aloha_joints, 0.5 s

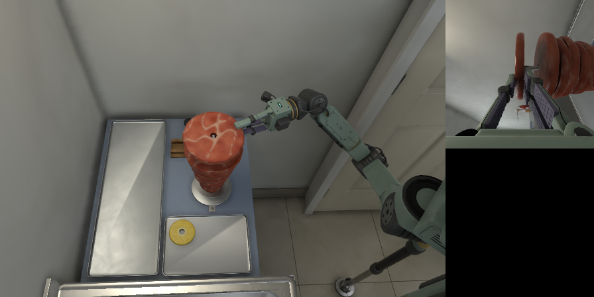R joints 64 51 -56 122 -72 52 60, 710 102 306, 38 92 4, 2 3 -100, 15. Torso joints 608. Base. Camera 388 591 1089, 33 -43 -84, -75 -66 4
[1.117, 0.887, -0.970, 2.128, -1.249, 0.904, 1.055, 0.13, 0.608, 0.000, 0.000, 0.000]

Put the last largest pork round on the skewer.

[1.139, 0.844, -1.003, 2.134, -1.264, 0.918, 1.022, 0.25, 0.608, 0.000, 0.000, 0.000]
